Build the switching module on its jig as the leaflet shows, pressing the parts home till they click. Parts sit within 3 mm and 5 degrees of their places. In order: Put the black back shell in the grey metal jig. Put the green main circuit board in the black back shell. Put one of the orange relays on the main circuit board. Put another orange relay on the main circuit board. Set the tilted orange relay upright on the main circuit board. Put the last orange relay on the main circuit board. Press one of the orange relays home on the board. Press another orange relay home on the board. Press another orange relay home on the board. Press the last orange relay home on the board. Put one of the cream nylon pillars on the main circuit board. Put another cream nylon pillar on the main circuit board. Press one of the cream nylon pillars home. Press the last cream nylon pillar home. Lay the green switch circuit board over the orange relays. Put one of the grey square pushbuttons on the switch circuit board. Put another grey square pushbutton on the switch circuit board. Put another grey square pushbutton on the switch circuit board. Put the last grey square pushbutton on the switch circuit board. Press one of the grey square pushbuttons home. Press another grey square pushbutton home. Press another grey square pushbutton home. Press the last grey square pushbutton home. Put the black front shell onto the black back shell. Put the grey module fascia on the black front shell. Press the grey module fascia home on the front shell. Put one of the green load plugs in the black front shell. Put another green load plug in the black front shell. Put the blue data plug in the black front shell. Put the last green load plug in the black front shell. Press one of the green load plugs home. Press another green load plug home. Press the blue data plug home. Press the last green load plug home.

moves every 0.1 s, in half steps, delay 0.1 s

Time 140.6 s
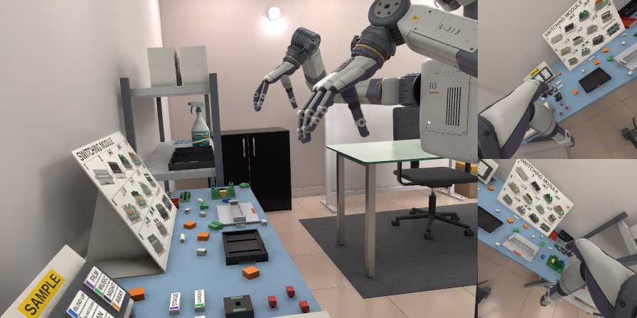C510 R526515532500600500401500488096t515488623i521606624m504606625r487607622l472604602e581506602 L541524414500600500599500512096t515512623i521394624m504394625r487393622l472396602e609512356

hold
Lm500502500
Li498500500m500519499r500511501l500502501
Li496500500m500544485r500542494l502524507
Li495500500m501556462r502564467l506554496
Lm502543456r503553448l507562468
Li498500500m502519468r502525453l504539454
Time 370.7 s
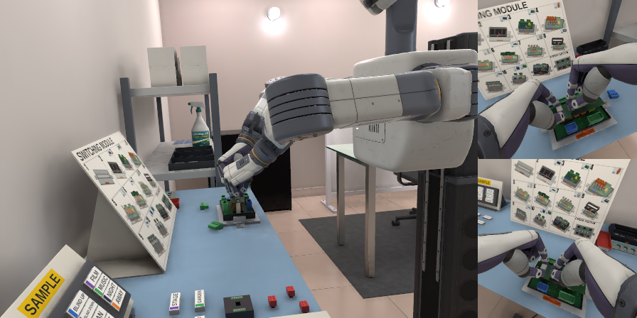C510 R491570499514586451401508485000t516539624i517550625m506544566r490542559l479541554e536503601 L492573491494590544599501513001t518464624i516442626m507455563r490457556l478458551e522511392

L499502499500510500500
hold
hold
Lt502485495i503516494
Lt501495498i501506498
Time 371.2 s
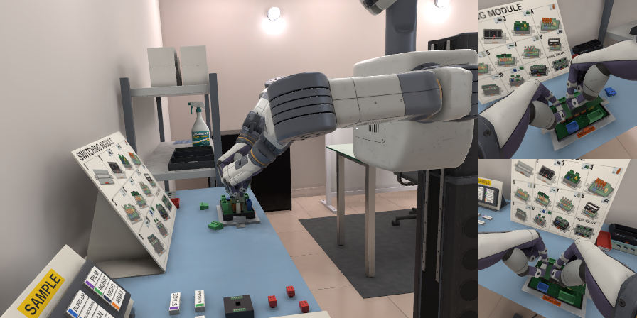C510 R491570499514586451401508485000t516539624i517549625m506544566r490542559l479541554e536503601 L492573490496590544600501507000t519464624i516442626m507455563r490457556l478458551e522511390

Lt500501500i500499500
Lt500503500i499497500
Lt500505500i499495500
Lt499508500i499493499m500501505r500502504l500502504
Lt498505500i499495499m500501504r500501504l500501503
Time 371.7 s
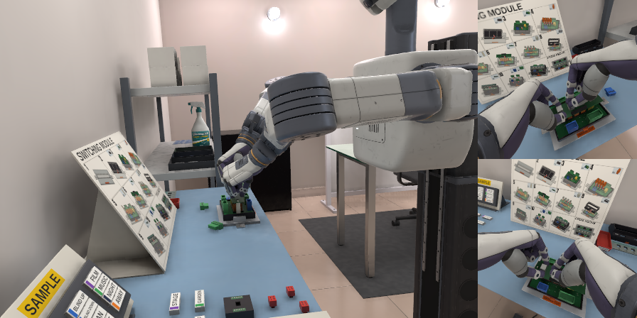C510 R491570499514586451401508485000t516539624i517550625m506544566r490542559l479541554e536503601 L493573491496590544600501507007t518468624i516438626m507455563r490457556l478458551e522511390

Lt498502500i500498499m500501508r500502507l501502506
Lt498499500m500500505l501500503
Li500501500r500500504l500500503
Lm499500502r500500502l500500502
Lm499500502r500500502
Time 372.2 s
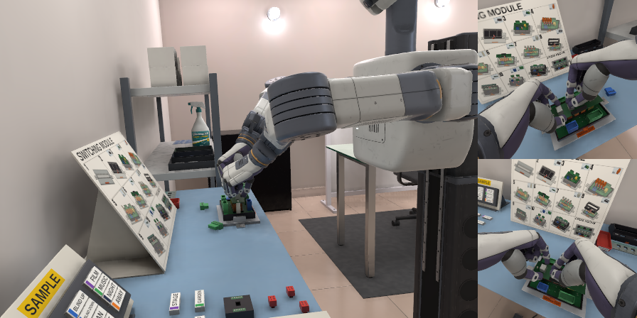C510 R491570499514586451401508485000t516539624i517550625m506544566r490542559l479541554e536503601 L492573491496590544600501507011t516471624i515434625m506457571r490459564l478460558e522511390

L497500500r500500502
R503512500 L497496500m500500502r500500502l501500501
R501504501e496490496 L497492500m500500502
R501496501501500499500 L497486500
R500486500i501494498 L499480499l500501501
R500476500 L501476493
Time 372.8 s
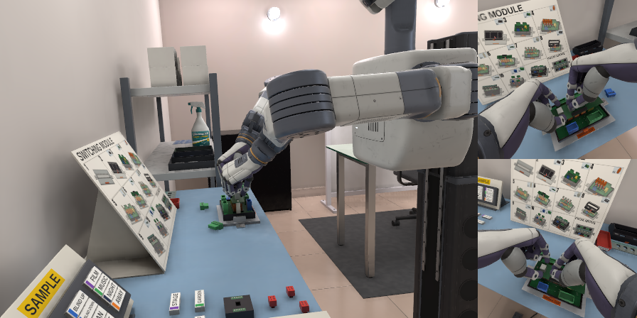C510 R491569499515586452401509485000t515539624i517550625m506544566r490542559l479541554e536501601 L492571490496590544600501507010t516471624i515435625m506457574r490459566l479460559e522509390

R500472500t500506498i500495498 L504474487
R500482500i500494498 L502484489
hold
Ri501494498
hold
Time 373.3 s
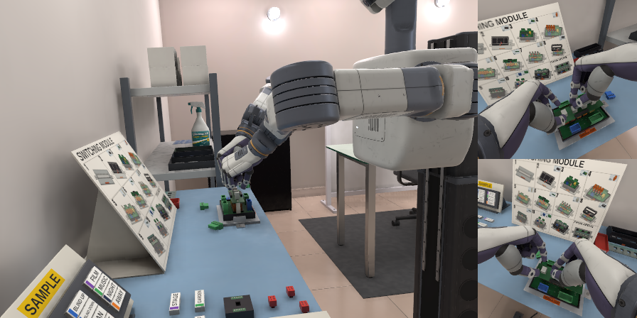C510 R491565499515586452401509485000t515540624i517550625m506544566r490542559l479541554e536499602 L492566489496590544600501507010t516471624i515435625m506457574r490460566l479461560e523507387

hold
Rt501505499i501496499
Rm500500501
Ri501497499r500500501l500500501 L503500500
hold
Rm500500501
Rt500504498
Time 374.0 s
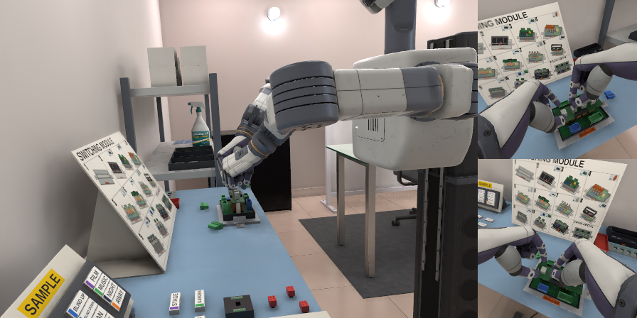C510 R491565499515586452401509485000t515540624i517551626m506544568r490542560l479541555e536499601 L493566489496590544600501507010t516471624i515435625m506457574r490460566l479461560e523507387

hold
R501494496507502501500 L497492492496506504500
R501484490521504500500i500496499 L493474478492516515500
R503478481534506501500 L488468462488526525500e522464458
R503480476543508504500 L485474448486532533500e530468449
R504488474544512508500i501497499 L482488443483536536500
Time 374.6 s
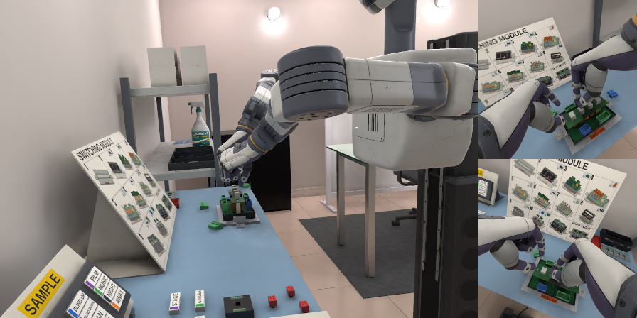C510 R491562497511595470401509491000t515539624i517550625m506544568r490542560l479541555e528492592 L490561482488592538598517490010t516471624i515435625m506457574r490460566l479461560e527501380

R504494474543516509500t501504499e431442397 L482498443482538538500
R504504474539518511500 L482508443481540539500
R503514476532520510500 L482514443482538538500
R503518481522516509500t500504498i500499499l500499500 L485526448485534535500
Rt500504499m500500501r500499501 L487536458487528529500
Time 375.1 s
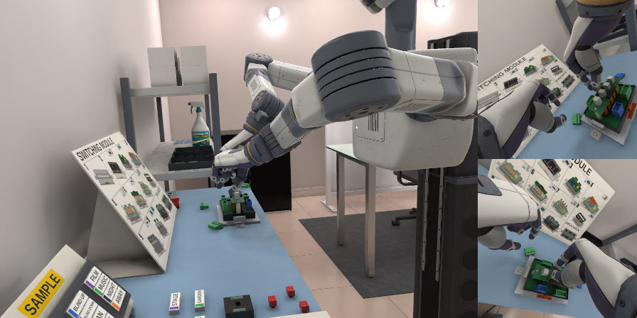C510 R492563492500600499400500508000t515538624i518549625m506544568r490542560l479541555e513482567 L485563466469590530578542454010t516471624i515435625m506457574r490460566l479461560e538503365

Rl500499501 L490536472490520520500
Rt500505499 L495520487
Rt500504498i500501500
hold
hold
R500508500t500505499
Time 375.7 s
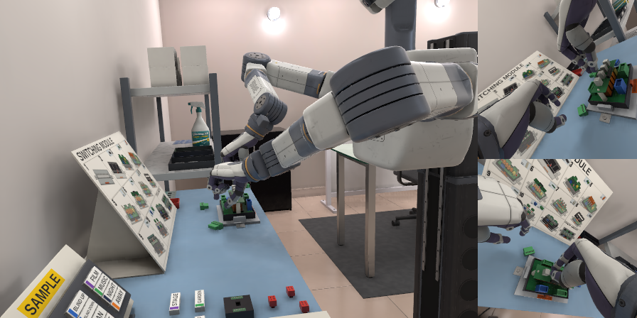C510 R492563492500600500400500509000t514537624i518548625m506544569r490541561l478540556e513482566 L484568463463589528570546446010t516471624i515435625m506457574r490460566l479461560e542507361

R500514500
R500518500501500499500m500500499r500500499l501501499
R500520500
R500522500t500504498
R499520501
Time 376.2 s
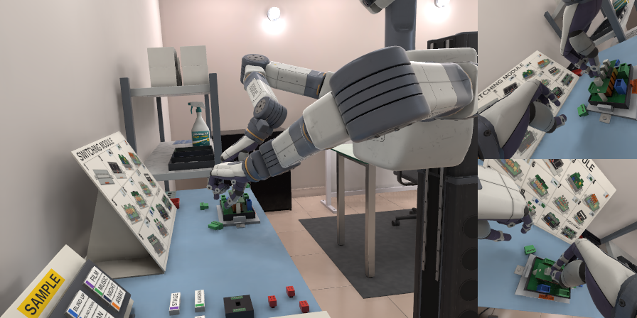C510 R492567492500600501400500509000t514538624i518549625m506544568r490541561l479540555e512484565 L484568463464589528570546446010t516471624i515435625m506457574r490460566l479461560e541507361

R500520503
R502522504
R504524504t501506499i501497499r500501499
R503526506t501507499m500500499l500500499
Rt501508499
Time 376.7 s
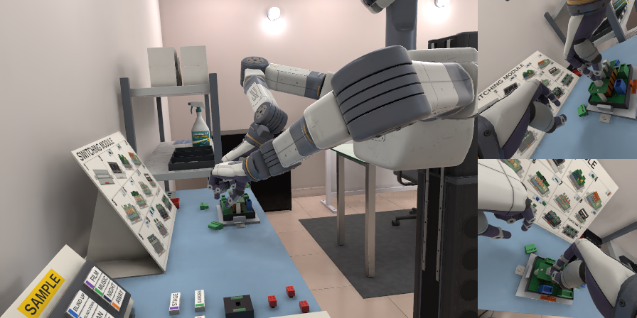C510 R492570492499600500400499509000t514537624i518548625m506544568r490541560l479540555e511487565 L484568463463589528570546446010t516471624i515435625m506457574r490460566l479461560e541507361

Ri500497498
Rm500500499r499500499
R503522503i500496498
R501512501t501508498
R500498500t501507498
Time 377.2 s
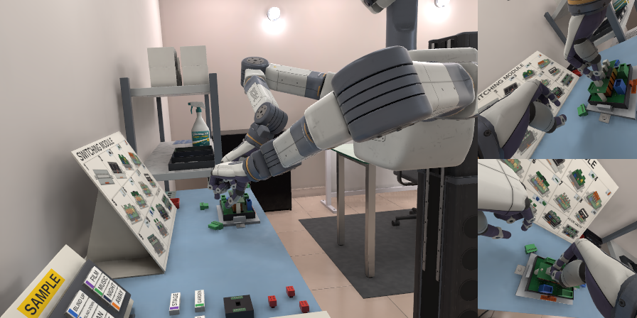C510 R492570492499600500400499509000t514538624i518548625m506544567r490541559l478540554e511487565 L484568463463589528570546446010t516471624i515435625m506457574r490460566l479461560e541508361

R501486499t501509498i500495498
R501474499
R501468499t501507499i499499500m500500501r500500501l500500501
R500470500t501506499i499501500m500500503r500500502l501499502
R500482500m500500504r500499504l501499503
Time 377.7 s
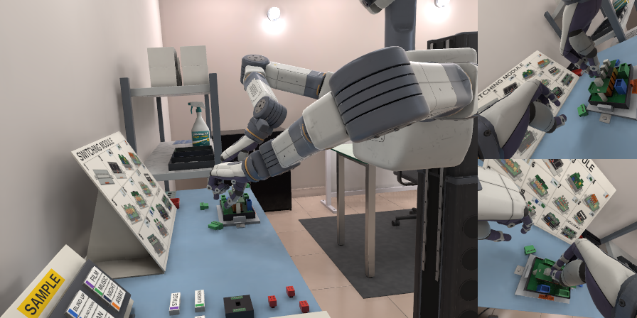C510 R492564492500600501400500509000t514538625i517548625m506544567r490541560l478540554e513483566 L484568463464589528570546446010t516471624i515435625m506457574r490460566l479461560e541507361

Rt501504499i500501500m500500504r500499504l501499503
Ri500501500m500500504r500499504l500500503
hold
Rm500500502r500500502l500500502
hold
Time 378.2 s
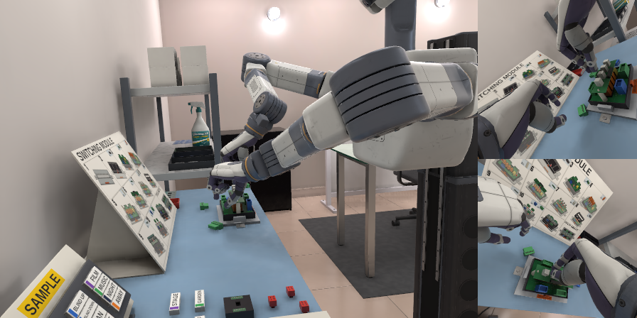C510 R492563492500600501400500509000t514538625i517549625m506544573r490540566l478539559e513483566 L484568463464589528570546446010t516471624i515435625m506457574r490460566l479461560e541507361

Rm500500501
Rt501503499i500502500
hold
hold
Rt501504499i500501500
hold
hold
hold
hold
hold
hold
hold
Ri500502500
hold
Rt501503499
hold
hold
Rt501504499i500501500
hold
hold
Rr500500499l500500499
hold
hold
hold
hold
Ri500502500
hold
Rt501503499
hold
hold
Rm500500499
Ri500501500l501500500
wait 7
Rt500504499
hold
Ri500502500
hold
Rt501503499
hold
hold
hold
Rm500500499r500500499
Rt501504499l500500499
hold
hold
Rt500504499
hold
hold
Rt501503499
Ri500502500
Ri500502500
hold
Rt500504499
Ri500501500
Rm500500499
Ri500502500
Ri500502500
Ri500502500
Rt501503499
hold
hold
hold
Rr500500499
hold
Rl500500499
hold
hold
Rr500501500
hold
hold
hold
hold
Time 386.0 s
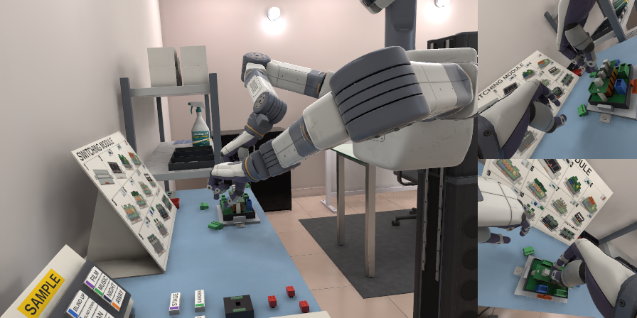C510 R492563492500600501400500509000t514538624i518549625m506544571r490541563l478539557e513483566 L484568463464589528570546446010t516471624i515435625m506457574r490460566l479461560e541507361

hold
hold
hold
hold
hold
hold
Ri500502500
Ri500502500
Ri500502500
Ri500502500
Ri500502500
Ri500502500
Ri500502500
Ri500502500
Ri500502500
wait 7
R498504509486494498500
R495506517470488494500
R494508527463486493500e552538601
R494508527462486495500e559538596 L502496507501500499500
R495510523463486496500 L504480517505490491500e485476516
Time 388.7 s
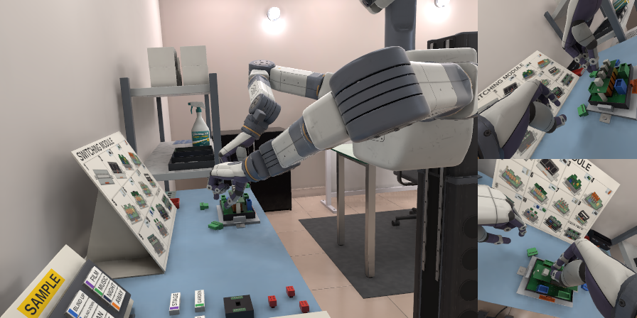C510 R491564495505598481400505501000t514538624i518549625m506544571r490541563l478539557e519488580 L484568463464589528570546446010t516471624i515435625m506457574r490460566l479461560e542507361

R497510521464486495500i500502500 L507464531510480480500
R495510523464486495500i500502500 L514466547514470470500
R494510522466488493500 L517478559517466464500
R495516514477492495500 L519490563516462461500
R499520504 L517498561518460459500e454496569
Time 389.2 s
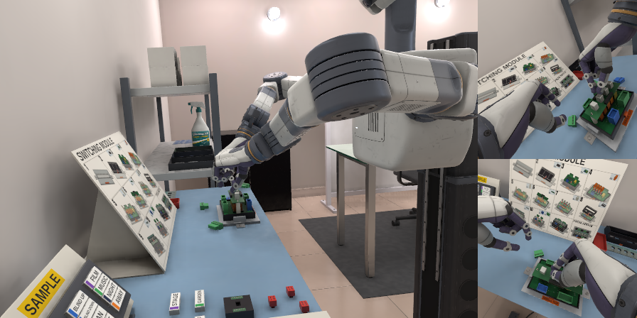C510 R490567499514587453401509486000t514538624i519549625m506544571r490541563l478539557e535499600 L488561476480592533591530473010t516471624i515435625m506457574r490460566l479461560e532501373

R501520499 L517508559516462461500e458506570
R501516499 L517516559517464464500e463516564
R500514500 L515530552515468468500e470528557
R501516501t500505498i500500499m500500499r500500499 L510538539512474475500
R501520499t500506498i500499499m500500498l501501499 L505536521506486484500
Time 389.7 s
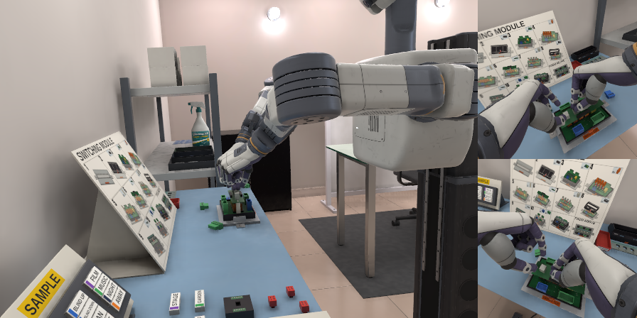C510 R491570499514586452401508485000t516539624i519549625m506544571r490541563l478539557e535501601 L492567490496590543600502505010t516471624i515435625m506457574r490460566l479461560e523506389

R501522499t499507498i500498499r500500498 L500530506
Ri499497499m500500497r500501498l500501498 L497524500500500500500
Rt499508499r500501497 L496520499
Rm500500498l500500498 L496514499
Ri500496498 L496510499
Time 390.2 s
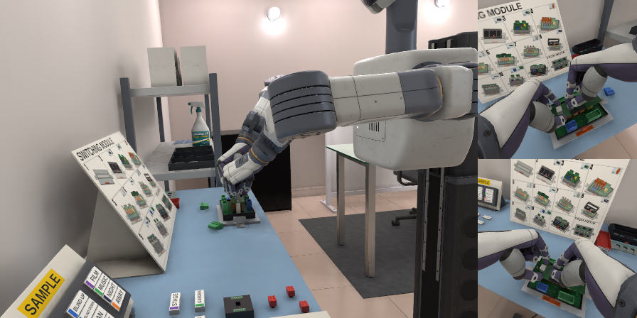C510 R491570499514586451401508485000t515539624i517550625m506544567r490542560l478540554e535501601 L493572491497590544600500507010t516471624i515435625m506457574r490460566l479461560e522511390

Rm500500499
Rt500505499i500498499m500500501
Rt500504499i499500500m500500503r500499503l500500502
Rm500500504r500499504l500499504
Rm500500504r500499504
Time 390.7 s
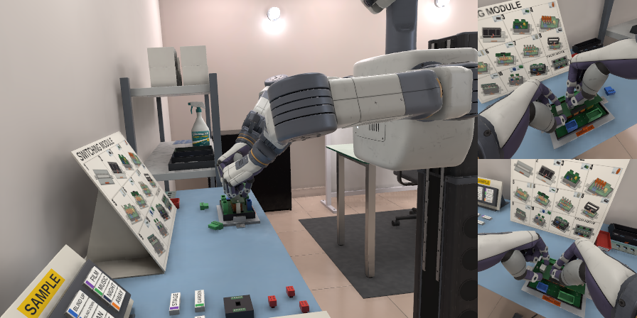C510 R491570499514586451401508485000t515539625i517550625m506544569r490541562l478540555e535501601 L493573491497590544600500507010t516471624i515435625m506457574r490460566l479461560e522512390

Rt500506499i501497499
Rt500507499i501496499m500500501 L494502500
Rt500506499i501497499m500500499r500500499l501500500 L492502500
Rt500504499i500499500m500499500r499500500
Rt499507498i500495499
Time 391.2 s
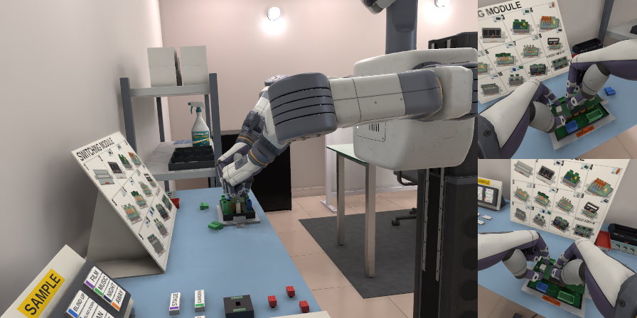C510 R491570499514586451401508485000t516540625i517551626m506544571r490541563l479539557e535501601 L492573491497590544600500507010t516471624i515435625m506457574r490460566l479461560e522512390

Rt499508498i500494498m500500498r500500499l500501498
Rr500501498
Rt500508497m500500497r500500497l500500498 Lt499495500i500505500
Rt500506498i501495499m500500498r500501498l500500498 L497502497
Ri501496499m500500499l501500500 Li500505500
Rm500500501r500500501 Lt500495500i501505500
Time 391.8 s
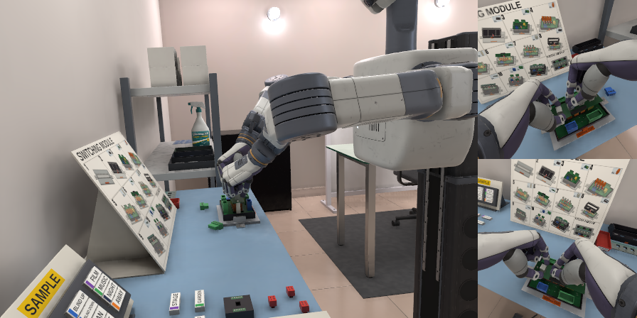C510 R491570499514586451401508485000t515540625i517550625m506543569r490541561l478540555e535501601 L492573491497590544600500507006t515468624i515438625m506457574r490460566l479461560e522512390

Rt500505499i500498500m500500502r500499502l501500502 Lt500496500i500505500
Rt500506498i500496499 Lt500495500i500501500
Lt501488496i502513495m500500499r500500499l500499499
Lt503476490i505525489m500500497r500500497l501500497
Rt500508498i501494498m500500499r500501499l500500499 L497502500t505467483i507534482
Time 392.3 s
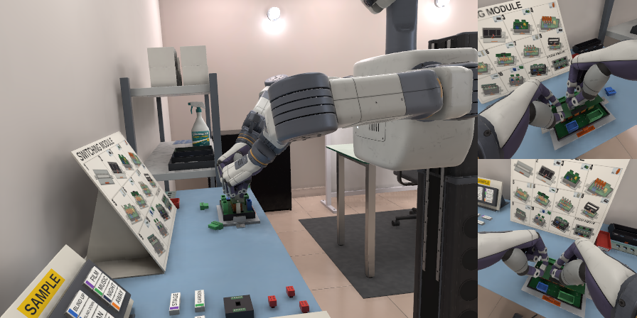C510 R491570499514586451401508485000t516540625i517550625m506543570r490540562l479540557e535501601 L492573490497590544600500507000t515464624i516441625m506456573r490460565l479461559e522512390

L497498500m500500497r500500497l501500497
Rm500500497r500501498l500500498 L497494500t504467483i507534482m500500497r500500497l501500497
Rt499507498i500496499 L496492499m500500497r500500497
Rm500500499 L496490499m500500497r500500497l500500498
Rt499506498m500500501l500500501 L496488499m500500497r500500497l500500498
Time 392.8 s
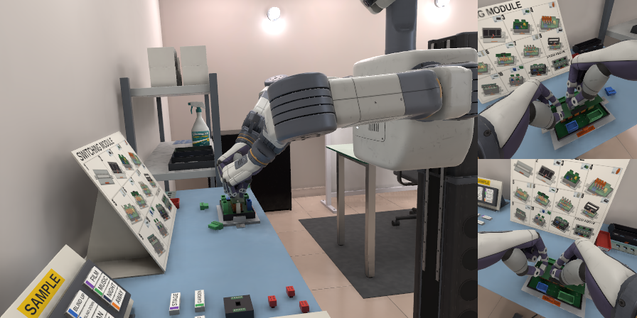C510 R491570499514586451401508485000t516540625i517550625m506543567r490541560l479540555e535501601 L492573490497590544600500507000t514463624i516442626m506456569r490460561l479461555e522511390

Rt499504499i500498500m500500503r500499502 L497488500
Rm500500504r500499503l501500502 L497488500m500500497r500499497l500499498
Rt499507498i500496499l501500502
Rt500509497i501494498m500500499r500501500l501500500 Lt506467483m500500497
Rm500500497r500501498l500500498
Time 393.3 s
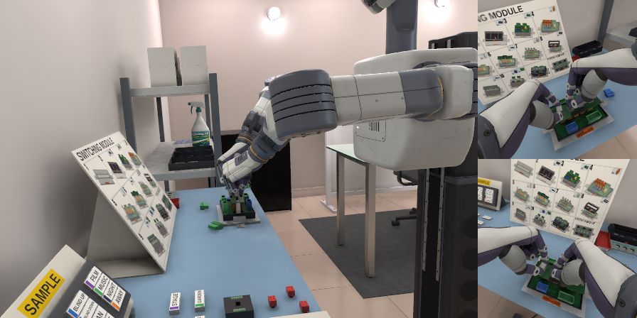C510 R491570499514586451401508485000t516540625i517550625m506543571r490540563l479540557e535501601 L492570491497590544600500507000t514463624i516442626m506456565r491459557l479460552e522510390

Rr500500497 Lm500499498r499499499l500499499
hold
Rm500501498r500501498l500501499
hold
Lr500498499l500499500
L497504497
hold
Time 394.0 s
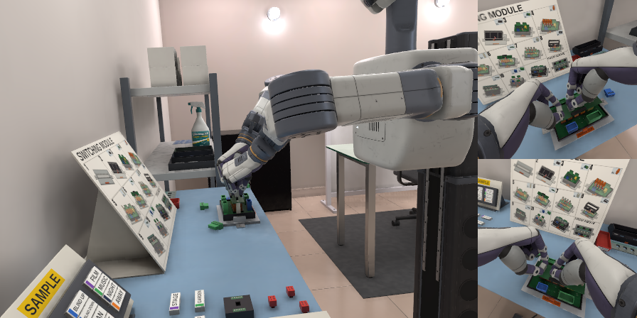C510 R491570499514586451401508485000t516540625i517550625m506544567r490542559l478541554e535501601 L492571491497590544600500507000t514463624i516442626m506455563r490457556l478458551e522510390

hold
hold
L496502502501490499500t505471486i506530484
L497502500501480499500t505474488i505527486e492498520
L499502501501478499500t505476489i505526488
L499502501500478497500t504477490i504524489
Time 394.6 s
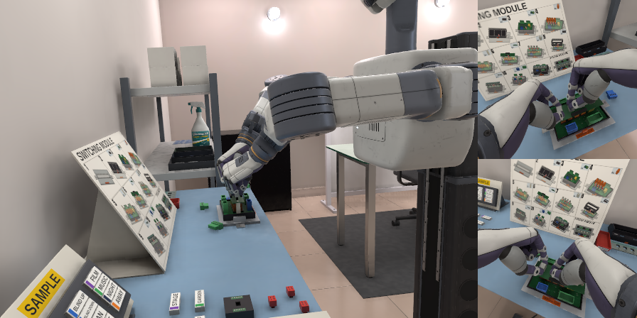C510 R491570499514586451401508485000t516540625i517550625m506544567r490542559l478541554e535501601 L492571490494589544599499515000t515464624i516442625m506455563r490457556l478458551e521511392

L497504500500486497500t504477491i504522490
L497508500t504478492i504521491
L496510499
L496510499t503479492i504520492
hold
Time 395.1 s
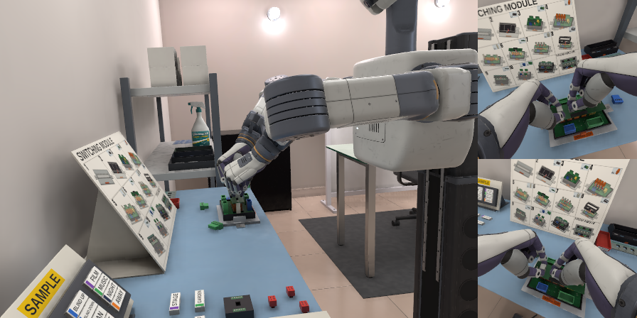C510 R491570499514586451401508485000t516540625i517550625m506544567r490542559l478541554e535501601 L492572491491589544597498524001t516464624i516442625m506455563r490457556l478458551e521512394

hold
hold
hold
Lt504485495i497516493
Lt502495498i499505498
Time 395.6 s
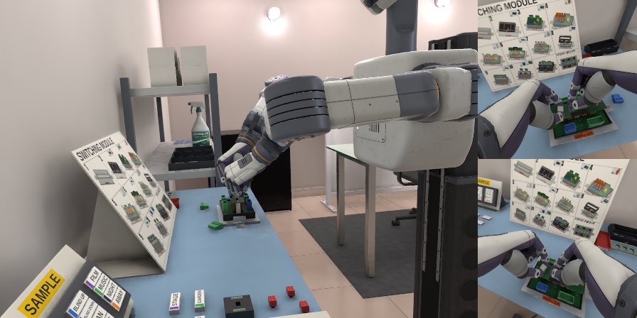C510 R491570499514586451401507486000t516540625i517550625m506544567r490542559l478541554e535501601 L493572490491590544597498523000t514463624i522443626m506455563r490457556l478458551e521512394

Lt500501500i501499500
L496504502t500503500i502497500
Lt500504500i501495500
Lt501506500i497493500m500501505r500502504l501502503
Li495495500m500500506r500501503l500501503
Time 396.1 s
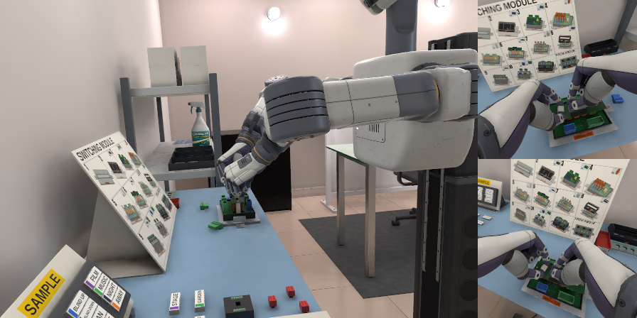C510 R491570499514586451401508485000t516540625i517550625m506544567r490542559l478541554e535501601 L492572491491590544597498523005t514467624i522440626m506455563r490457556l478458551e521512394

Lt501503500m500500506r500502507l501502505
Li496500500m500500506r500501504l500501503
Lm500501505l500500502
Lm500501504r500500502l500500502
Li499501499r500500502
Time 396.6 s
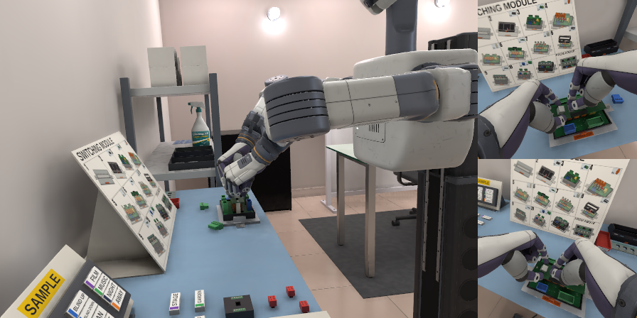C510 R491570499514586451401508485000t516540625i517550625m506544567r490542559l478541554e535501601 L492572491491590544597498523011t515471624i516435626m506456573r490459562l478460556e521512394

Lr500500502
Lr500500502l500500502
hold
L497502500501502499500r500501501l501500501
L496502502501512499500r500501501
L494500503500520500500l501501501
L493500502500516500500
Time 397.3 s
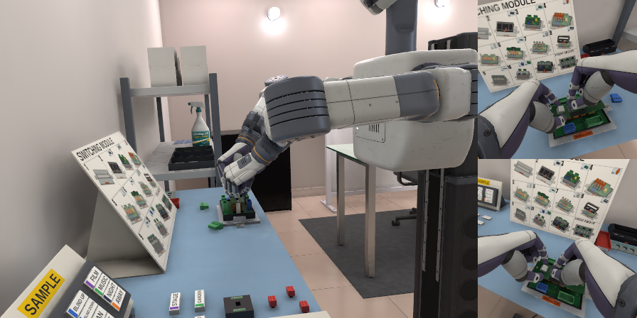C510 R491570499514586451401508485000t516540625i517550625m506544567r490542559l478541554e535501601 L492572491494589545598498518010t515471624i515436625m506456574r490460566l479460559e521512392

hold
hold
hold
Lt500496500i500503500
hold
Lt500496500
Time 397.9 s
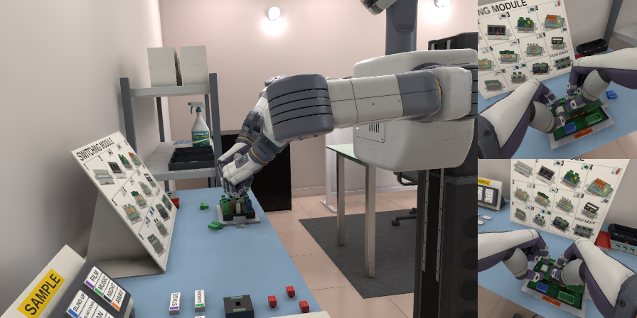C510 R491570499514586451401508485000t516540625i517550625m506544567r490542559l478541554e535501601 L492572491496589545599498513008t515470624i516437625m506457574r490460566l479461560e522512392

Lt500496500i500503500
Lt500496500i500503500
Lt500496500i500503500
Lt500500499i500501500
Lt501496498i501505498m500500499r500500499l500500499
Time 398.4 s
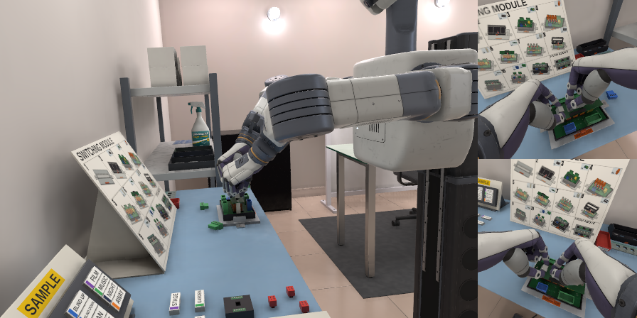C510 R491570499514586451401508485000t516540625i517550625m506544567r490542559l478541554e535501601 L492572491496589545599498513002t515465625i515440625m506456574r490460566l479461560e522512392

Lt501491497i502510497m500500497r500500497l500500497
Lt501488497i502511496l501500497
Lm500500497r500500497
Li502511496m500500497r500500497l501499497
Li501511496m500500497
